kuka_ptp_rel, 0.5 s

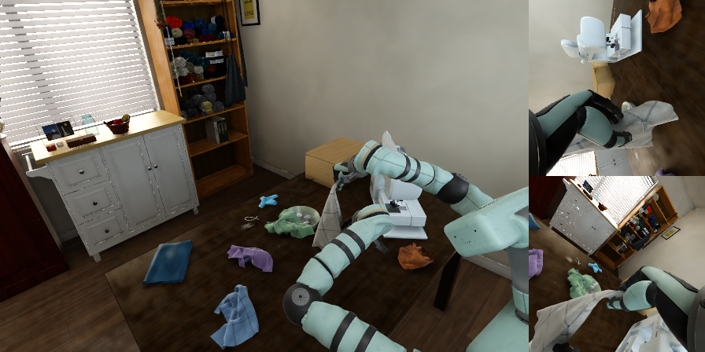R joints 131 32 -56 69 100 -131 114, 660 0 358, 21 -4 -98, 96 -20 21, 0, tips 12 35 106, 15 42 105, 4 37 105. L joints 108 47 -55 110 84 -100 39, 607 17 218, 57 30 -77, -46 89 0, 24, tips 12 -21 105, 18 -58 105, 3 -58 105. Torso joints 78. Base. Camera 84 600 845, 77 -44 -47, -54 -84 -8

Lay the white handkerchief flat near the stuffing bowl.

R: PTP_REL {A1 0.00, A2 0.05, A3 0.00, A4 0.08, A5 0.06, A6 -0.04, A7 0.07}
L: PTP_REL {A1 -2.64, A2 0.73, A3 0.32, A4 -0.95, A5 -2.66, A6 2.84, A7 -3.25}
L: GRIP(24.2)
